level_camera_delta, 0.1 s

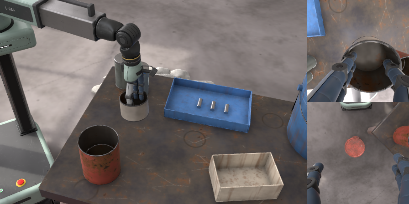R -464 659 603, 0 100 0, 87 0 49, 126, tips 0 -75 146, 12 74 147, -12 74 147. L -36 837 911, 10 99 -4, -37 0 -93, 52, tips 0 59 150, 12 -10 156, -12 -11 156. Camera 1813, 2 69 73, 100 -3 0

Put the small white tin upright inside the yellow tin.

R500500500500500500500 L439494474500499500530t500518494i500489502m500489502
